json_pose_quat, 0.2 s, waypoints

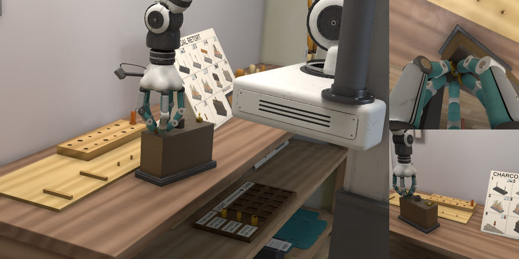R 454 90 141, 0 0 -100, -33 -95 0, 24, tips 0 -20 147, 20 -6 147, 12 16 147, -11 16 147, -20 -6 147. Base. Camera -531 1188 580, 60 -75 -29, -77 -64 6
{"arm": {"position": [0.454, 0.090, 0.141], "rotation": [0.000, 0.986, -0.165, -0.002], "gripper": 0.024, "thumb": [0.000, -0.020, 0.147], "index": [0.020, -0.006, 0.147], "middle": [0.012, 0.016, 0.147], "ring": [-0.011, 0.016, 0.147], "little": [-0.020, -0.006, 0.147]}, "base": [0.000, 0.000, 0.000]}

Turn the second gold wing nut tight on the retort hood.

{"arm": {"position": [0.454, 0.093, 0.141], "rotation": [0.000, 0.926, -0.378, -0.002], "gripper": 0.023, "thumb": [0.000, -0.020, 0.146], "index": [0.019, -0.006, 0.147], "middle": [0.011, 0.015, 0.146], "ring": [-0.011, 0.015, 0.147], "little": [-0.019, -0.006, 0.147]}}
